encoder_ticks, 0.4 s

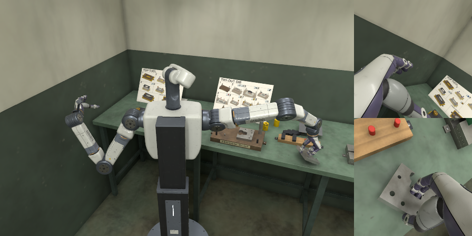R joints 28 110 -78 68 124 -48 35, 196 -783 50, -5 45 -89, 10 -88 -46, 35, tips 15 22 124, 23 73 125, 6 73 125, -10 41 57, -22 41 51. L joints -5 29 95 131 90 -88 49, 268 517 356, 84 -49 -23, -54 -79 -28, 96, tips 15 12 123, 21 -106 124, 4 -106 125, -13 -107 122, -28 -104 102. Torso joints 699. Base. Camera -1174 -109 1075, 87 6 -50, 6 -100 -3
2366,3299,1157,2818,3464,1497,2444,35,15,22,124,23,73,125,6,73,125,-10,41,57,-22,41,51,1987,2381,3126,3533,3072,1047,2603,96,15,12,123,21,-106,124,4,-106,125,-13,-107,122,-28,-104,102,699,0,0,2048

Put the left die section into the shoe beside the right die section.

2398,3185,1221,2547,3533,1171,2289,21,18,55,113,22,55,121,6,55,120,-11,42,57,-22,42,51,1987,2380,3126,3529,3072,1047,2599,96,15,12,123,21,-106,124,4,-106,125,-13,-107,122,-28,-104,102,699,0,0,2048
